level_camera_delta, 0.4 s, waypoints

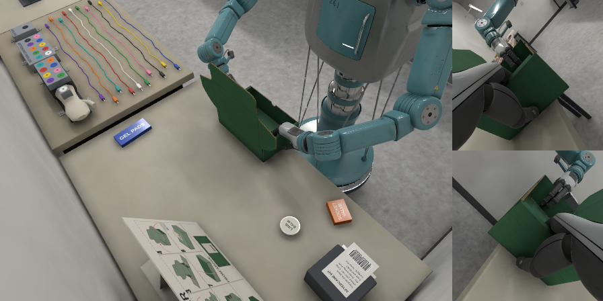R -30 886 823, 0 99 -12, 62 -10 -78, 6, tips 16 39 123, 21 59 123, 5 60 124. L 117 876 646, -24 95 18, 58 29 -76, 5, tips 15 -39 122, 20 -58 124, 5 -59 123. Base. Camera 1700, -6 81 58, 100 8 0

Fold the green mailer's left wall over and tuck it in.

R501510501501500500494t501509497i500496499m500498499 L500517499505500503495t502490496i500506498m500502500 B500500500
